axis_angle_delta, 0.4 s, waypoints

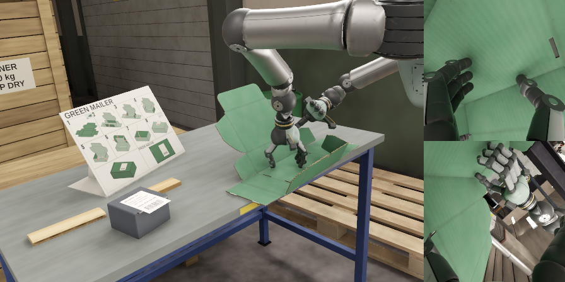R 577 -87 120, -8 98 -19, -74 7 66, 126, tips 0 -102 125, 23 103 128, 0 102 129, -23 101 130. L 534 36 24, 15 -19 -97, 60 79 -7, 70, tips 0 45 145, 23 -43 146, 0 -43 146, -23 -43 147. Base. Camera -277 969 541, 75 -58 -33, -63 -77 -8

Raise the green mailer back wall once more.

right position: -1.5 -1.5 -0.5; rotation: 0.13 -0.65 0.75 12.8; gripper: 12.6; thumb: 0.0 0.1 0.0; index: 0.0 0.0 0.0; middle: 0.0 0.1 0.0; ring: 0.0 0.1 -0.1
left position: -0.3 0.0 -1.0; rotation: -0.65 0.74 -0.14 2.2; gripper: 6.9; thumb: 0.0 -0.1 0.1; index: 0.0 0.0 0.0; middle: 0.0 0.0 0.0; ring: 0.0 0.0 0.0
base: 0.0 0.0 0.0
